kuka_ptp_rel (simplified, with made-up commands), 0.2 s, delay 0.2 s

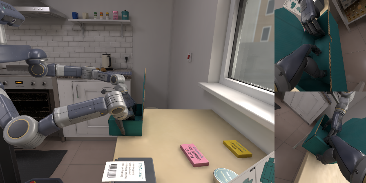R joints 25 66 -50 52 86 -81 -75, 621 -116 845, 15 13 -98, 6 99 14, 22, tips 16 35 124, 21 72 125, 4 72 125, -12 71 122, -27 69 109. L joints 22 82 -88 60 94 -50 -35, 640 38 838, 17 6 -98, -41 91 -2, 67, tips 14 -7 124, 24 -89 125, 7 -89 125, -9 -40 64, -21 -39 58. Torso joints 475. Base. Camera 662 -822 1231, 3 96 -26, 100 -3 1

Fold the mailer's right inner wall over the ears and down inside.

R: PTP_REL {A1 0.02, A2 -0.01, A3 -0.04, A4 0.13, A5 -0.02, A6 0.02, A7 0.10}
R: GRIP(0.0)
R: SET_thumb({thumb_x 0.0, thumb_y 1.1, thumb_z 0.2})
R: SET_ring({ring_x -0.1, ring_y -1.5, ring_z -0.3})
L: PTP_REL {A1 0.10, A2 0.00, A3 0.00, A4 0.11, A5 -0.01, A6 0.02, A7 0.01}
L: GRIP(67.9)
